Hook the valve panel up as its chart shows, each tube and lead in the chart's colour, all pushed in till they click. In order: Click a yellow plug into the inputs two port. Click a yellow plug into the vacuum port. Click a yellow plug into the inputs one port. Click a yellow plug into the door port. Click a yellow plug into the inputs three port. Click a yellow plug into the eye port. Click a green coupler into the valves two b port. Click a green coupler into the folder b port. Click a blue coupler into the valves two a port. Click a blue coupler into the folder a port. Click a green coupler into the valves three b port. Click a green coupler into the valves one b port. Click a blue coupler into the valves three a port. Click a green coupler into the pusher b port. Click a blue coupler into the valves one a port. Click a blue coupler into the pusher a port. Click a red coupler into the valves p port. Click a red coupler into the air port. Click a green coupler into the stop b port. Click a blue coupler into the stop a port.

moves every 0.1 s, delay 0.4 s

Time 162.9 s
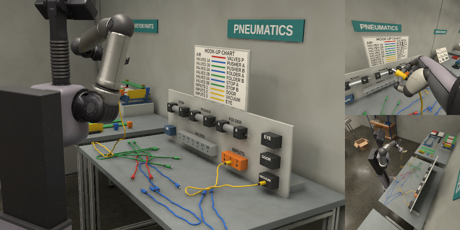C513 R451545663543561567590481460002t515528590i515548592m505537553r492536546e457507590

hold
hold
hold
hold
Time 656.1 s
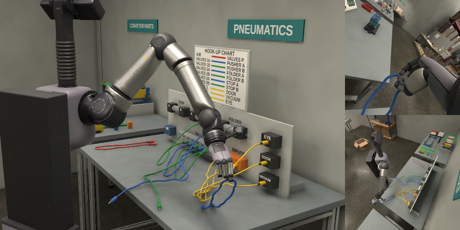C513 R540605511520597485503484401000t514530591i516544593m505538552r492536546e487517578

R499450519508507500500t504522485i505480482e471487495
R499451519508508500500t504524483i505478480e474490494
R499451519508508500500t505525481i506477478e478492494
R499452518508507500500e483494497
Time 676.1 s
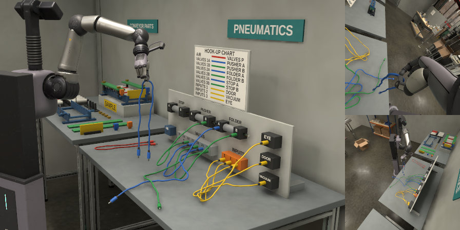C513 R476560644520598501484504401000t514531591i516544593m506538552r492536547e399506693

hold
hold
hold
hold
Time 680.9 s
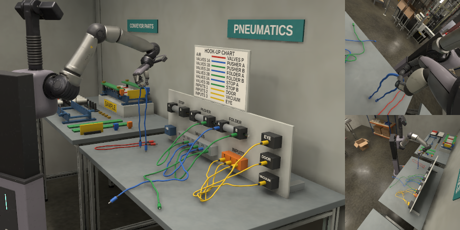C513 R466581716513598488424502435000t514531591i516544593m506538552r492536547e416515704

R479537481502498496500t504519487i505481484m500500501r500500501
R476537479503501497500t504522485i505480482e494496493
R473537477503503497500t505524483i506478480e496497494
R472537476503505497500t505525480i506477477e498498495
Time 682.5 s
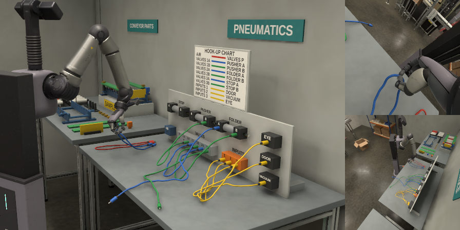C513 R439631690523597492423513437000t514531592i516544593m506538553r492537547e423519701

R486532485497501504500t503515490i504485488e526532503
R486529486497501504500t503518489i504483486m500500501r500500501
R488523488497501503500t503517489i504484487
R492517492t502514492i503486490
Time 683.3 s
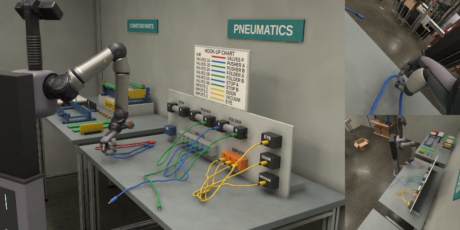C513 R430653680514598484422501438000t514531592i516544593m506538552r492537547e439537704

hold
hold
Rt503514492i503486490
Rt502505503i500495502m500499502r500499502
Rt501480514i497522513m500498506r500499504
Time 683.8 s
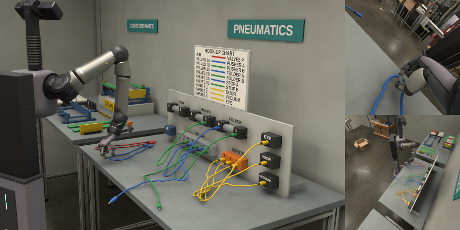C513 R429655679513598484422500438000t514531592i516544593m506538553r492537547e440539704

Rt499463512i496542510m500499505r500497506
Rt499462506i497540505m500500504r500499505
Rt498476498i500524497m500500505r500499504
Rr500500503
Rt500496499
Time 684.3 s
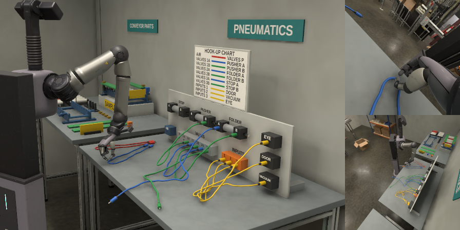C513 R429655679513598484422500438024t514514605i512565606m506536557r492535551e440539704

hold
hold
hold
hold
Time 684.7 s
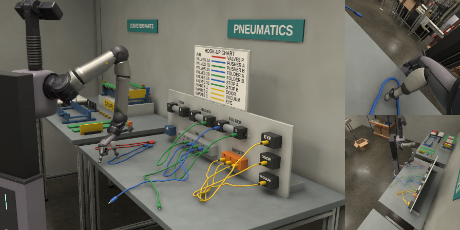C513 R429655679513598484422500438059t513490603i512585605m506536562r492534556e440539704

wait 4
R499498501
hold
hold
R499499500
hold
R500499500
R499498500
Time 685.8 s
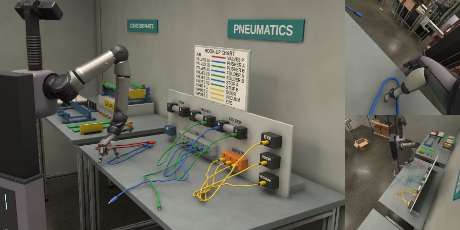C513 R429654679513598484422500438059t513490603i512585605m506536562r492534556e439538704

R499494500
R499488500
R499479500
R499471501
R500466501500499500500
R503466503500497500500
R509472508499493499500
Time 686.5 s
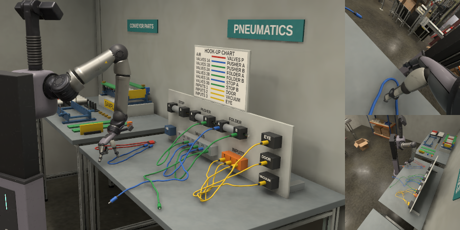C513 R429652679513598484422500438059t513490603i512585605m506536562r492534556e438535703

R515480513498488499500
R522489519497482498500
R527495523497478497500
R529499525497477497500
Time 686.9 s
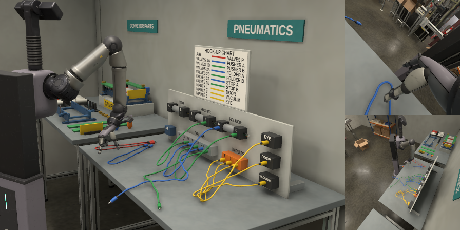C513 R430641680514598484423500436059t513490603i512585605m506536562r492534556e430525698

R529500525498476497500e494504528
R529500524498476496500
R530500524499476496500
R530500525499476496500
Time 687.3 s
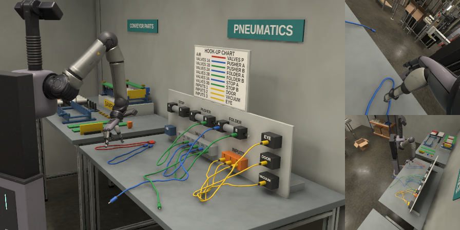C513 R438637686519597485438500422059t513490603i512585605m506536562r492534556e428524704

R530500524499476496500
R530500524499475496500
R529499524499475496500
R529499524500475496500
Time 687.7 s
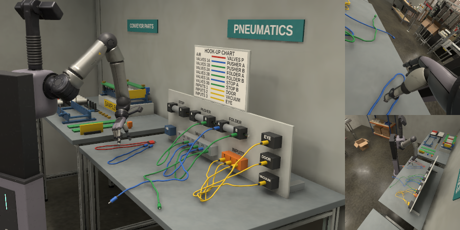C513 R448637694527596489462500407059t513490603i512585605m506536562r492534556e425526713

R530499524500476496500
R530500523501476496500
R530500523501476496500e491507518
R526499524501476495500e488507520
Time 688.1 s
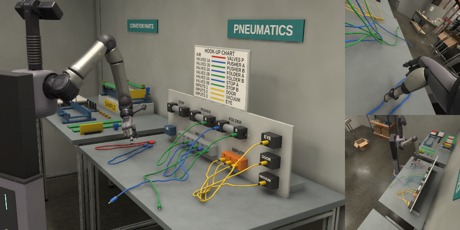C513 R459637703533594496491500400059t513490603i512585605m506536562r492534556e423527719

R520499525501476495500e486507522
R510499527501476495500e481506524
R500499527502476496500
R490500529502476497500
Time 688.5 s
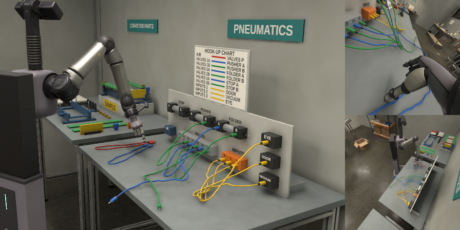C513 R470638711536593507519500402059t513490603i512585605m506536562r492534556e421529724

R484500529502476497500
R483501529502476497500
R485503529503475497500
R489507529503476497500
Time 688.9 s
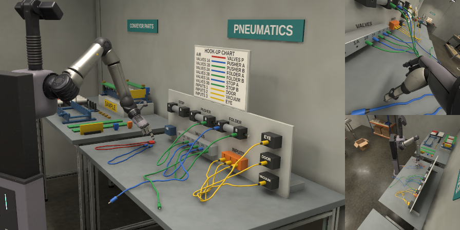C513 R473638722537591521549500413059t513490603i512585605m506536562r492534556e414531732

R493511527503476497500
R495518522503479498500
R497523517503482498500
R498525509502487499500
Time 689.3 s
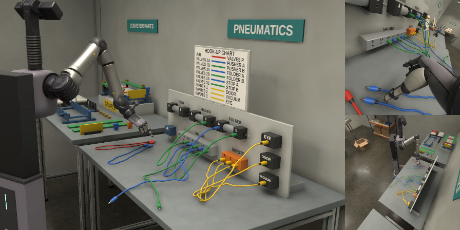C513 R468638731533589531569500428059t513490603i512585605m506536562r492534556e413531733

R499521504502491499500
R499513501
hold
R498501500500499500500
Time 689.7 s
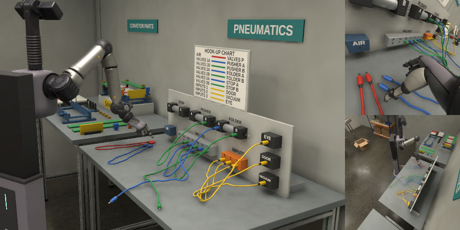C513 R467645738527587541584500446059t513490603i512585605m506536562r492534556e421537731

hold
hold
R504499499499500499500
R509499498499500498500
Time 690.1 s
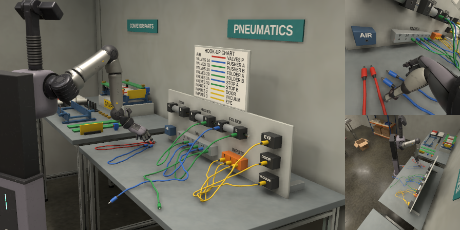C513 R467649739525586544587500451059t513490603i512585605m506536562r492534556e424540731

R518500496497501496500
R526501495497501494500
R530502494496501493500
R530503495496500493500
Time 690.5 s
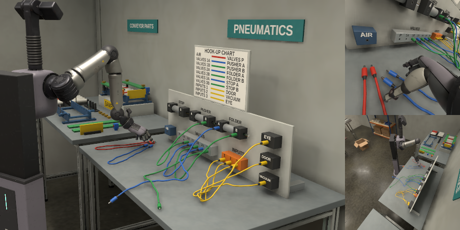C513 R468649739525587543588499452059t513490603i512585605m506536562r492534556e425540731

R524505495496500494500
R516507497
R508507498499500497500
R502506499
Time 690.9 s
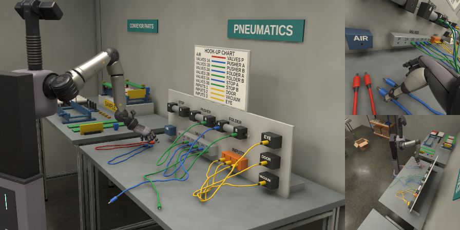C513 R476650737531586540587492451059t513490603i512585605m506536562r492534556e426544732

R498505501
R495505502
R495506502
R495507502
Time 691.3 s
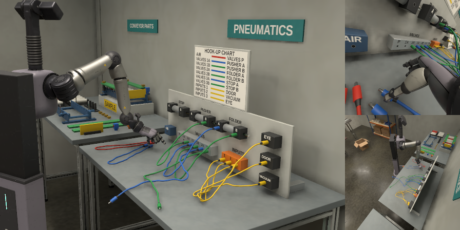C513 R482653736534586538586486452059t513490603i512585605m506536562r492534556e428548733

R495506503
R493504504
R490502505
R487501506
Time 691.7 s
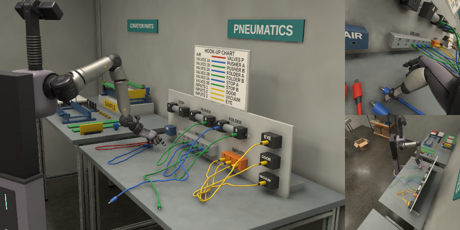C513 R481655736535586538586486452059t513490603i512585605m506536562r492534556e428551734

R486500507
R487498507
R490492505
R493485502t499503501i500496500
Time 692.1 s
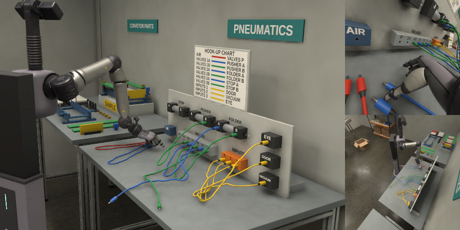C513 R479657738535586538586486452059t513490603i512585605m506536562r492534556e427552735

R490482499502500503500t500509500i500490494
R485483495504500507500t499511496i500490491
R480487493505501510500t500512490i501492487
R479490493505500510500t500511487i501492490
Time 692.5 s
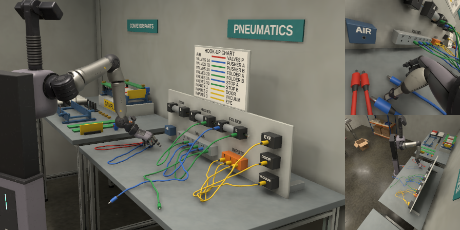C513 R475656740535586538586486452058t513490603i512585605m506536562r492534556e425550736

R484494496504500507500t501511490i501490494
Rt501511495i501490498
Rt501510498i501494499
Rt500505499i500496500
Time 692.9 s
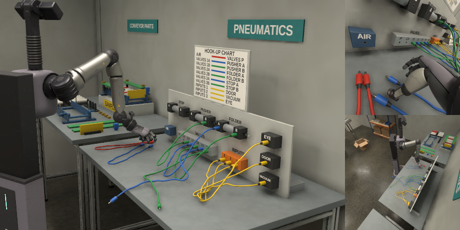C513 R470650738528587541587495451037t513504598i513571595m506536562r492534556e425541731

hold
Ri500499500
Rt500501500
R499499499
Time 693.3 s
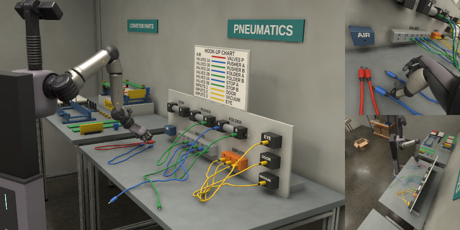C513 R467649738524587544587500451019t514517591i514560591m506536562r492534556e426540729

Ri500497499r500500499
Rt500501500i500501500r500499500
Ri500501500
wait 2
R502501501
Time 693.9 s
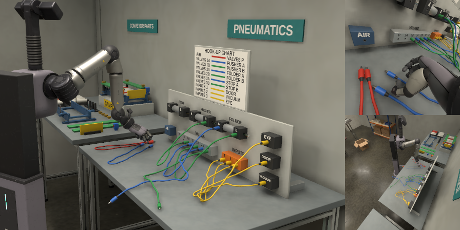C513 R468649738524587544587500451016t514519590i514558591m506536562r492534555e426540729

R505504503
R511510507
R514515510
R514518509
R510518507
R506516504
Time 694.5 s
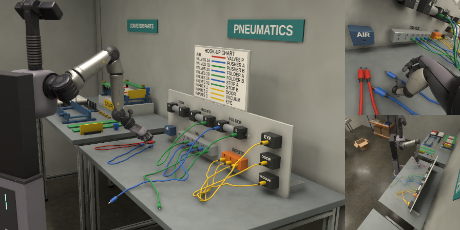C513 R470652739524587544587500451016t514520590i514559591m506536562r492533556e427541729

R501515502
R499511500
R499508500
hold
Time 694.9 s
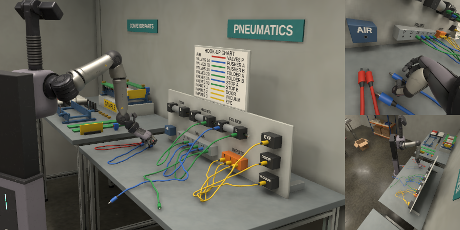C513 R474657741524587544587500451016t514520590i514559591m506536562r492533556e429548731

R499501500
Rr500501500
Rt501504500i500496500
Rt501505500
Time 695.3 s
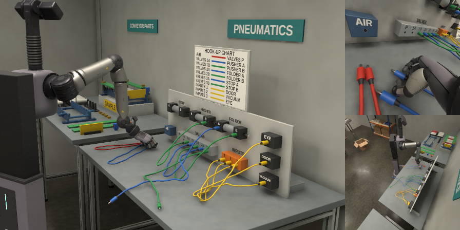C513 R474661741524587544587500451016t514520590i514559591m506536562r492533555e430551732

Ri501496500
Ri500496500
Ri500496500
Rt500501500i500496500
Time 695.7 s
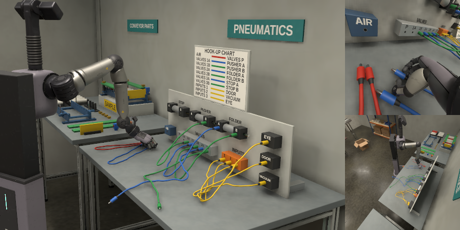C513 R474661741524587544587500451011t514523590i514556591m506536562r492534555e430551732

Rt500502500i501495500
Rt500503500
Rt500503500i500501500
Rt500504498i500495498
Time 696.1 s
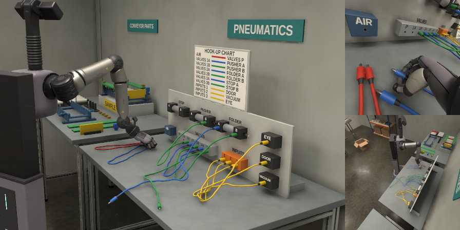C513 R474661741524587544587500451007t515525590i515552591m506536562r492534555e430551732

Rt502513493i503486492m500500498r500500498
Rt503521487i505479486m500500497
Rt503523485i505478484r500500498
Rm500500497r500500498
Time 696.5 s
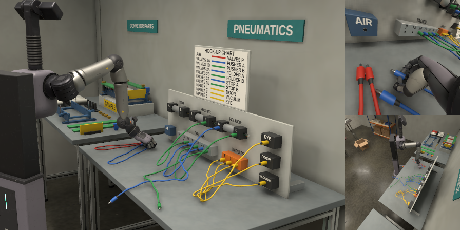C513 R474661741524587544587500451004t515527590i515551592m506536562r492534555e430551732

Rr500500498
Ri505478483m500500497r500500498
Rr500500498
hold
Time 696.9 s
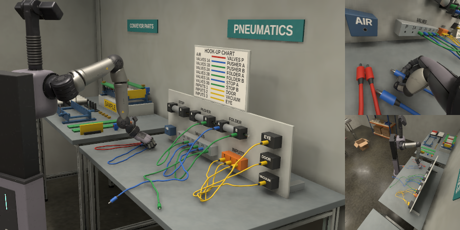C513 R474661741524587544587500451002t515528590i515548592m506536559r492534553e430551732

Rm500500497r500500498
hold
Rr500501498
R500496500
R500492499500501499500m500501499r500501498
R500484497502502497500
